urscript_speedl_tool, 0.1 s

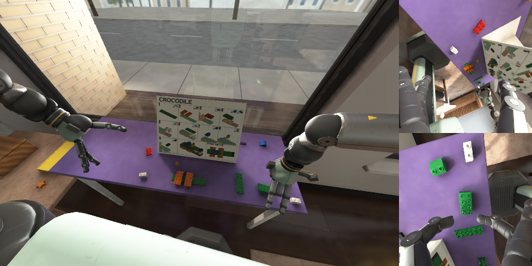R 293 534 218, 0 100 0, -29 0 -96, 38, tips 0 -29 129, 23 103 129, 0 27 131, -23 103 129. L -339 399 307, 59 81 -2, 52 -36 78, 126, tips 0 76 145, 23 -103 129, 0 -74 147, -23 -103 129. Base. Camera 610, 0 73 68, 100 0 0

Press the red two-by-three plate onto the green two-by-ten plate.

speedl(in_tool([0.000, 0.000, 0.000, 0.00, 0.00, 0.00]), a=5) # right
rq_move(177) # right
set_thumb([0.000, 0.000, 0.000]) # right
set_index([0.000, 0.000, 0.000]) # right
set_middle([0.000, 0.000, 0.000]) # right
set_ring([0.000, 0.000, 0.000]) # right
speedl(in_tool([-0.038, 0.051, 0.118, 0.17, -0.07, -0.22]), a=5) # left
rq_move(0) # left
set_thumb([0.000, 0.000, 0.000]) # left
set_index([0.000, 0.000, 0.000]) # left
set_middle([0.000, 0.000, 0.000]) # left
set_ring([0.000, 0.000, 0.000]) # left
set_base([0.000, 0.000, 0.00])
